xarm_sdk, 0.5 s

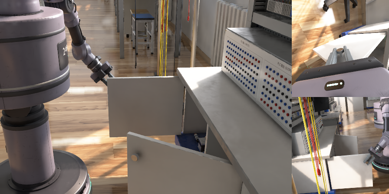R 342 458 446, 65 -5 -76, 76 -1 65, 26. Camera 324 -1034 1046, 10 91 -40, 99 -11 1
arm.set_servo_cartesian([341.7, 457.6, 446.3, 139.2, 1.8, 87.4])
arm.set_gripper_position(199)

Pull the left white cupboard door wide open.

arm.set_servo_cartesian([342.3, 464.5, 446.3, 139.3, 1.0, 87.1])
arm.set_gripper_position(1)
